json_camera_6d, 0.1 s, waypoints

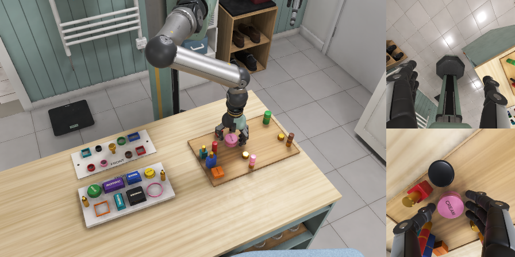R 155 39 1419, -1 66 75, 100 8 -6, 59, tips 0 -39 145, 23 37 147, 0 38 147, -23 38 147. L 438 -506 1533, -1 66 75, -23 73 -65, 126, tips 0 76 145, 23 -74 147, 0 -74 147, -23 -74 147. Base. Camera 1122, 0 -66 -75
{"right": {"position": [0.155, 0.039, 1.419], "rotation": [0.097, -0.744, 0.661, 0.995, 0.077, -0.059], "gripper": 0.059, "thumb": [0.000, -0.039, 0.145], "index": [0.023, 0.037, 0.147], "middle": [0.000, 0.038, 0.147], "ring": [-0.023, 0.038, 0.147]}, "left": {"position": [0.438, -0.506, 1.533], "rotation": [0.973, 0.177, -0.148, -0.231, 0.728, -0.646], "gripper": 0.126, "thumb": [0.000, 0.076, 0.145], "index": [0.023, -0.074, 0.147], "middle": [0.000, -0.074, 0.147], "ring": [-0.023, -0.074, 0.147]}, "base": [0.000, 0.000, 0.000]}

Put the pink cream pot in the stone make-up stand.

{"right": {"position": [0.155, 0.039, 1.419], "rotation": [0.108, -0.740, 0.664, 0.994, 0.089, -0.063], "gripper": 0.055, "thumb": [0.000, -0.036, 0.145], "index": [0.023, 0.033, 0.147], "middle": [0.000, 0.034, 0.147], "ring": [-0.023, 0.035, 0.147]}, "left": {"position": [0.438, -0.506, 1.533], "rotation": [0.973, 0.177, -0.149, -0.231, 0.727, -0.647], "gripper": 0.126, "thumb": [0.000, 0.076, 0.145], "index": [0.023, -0.074, 0.147], "middle": [0.000, -0.074, 0.147], "ring": [-0.023, -0.074, 0.147]}, "base": [0.000, 0.000, 0.001]}
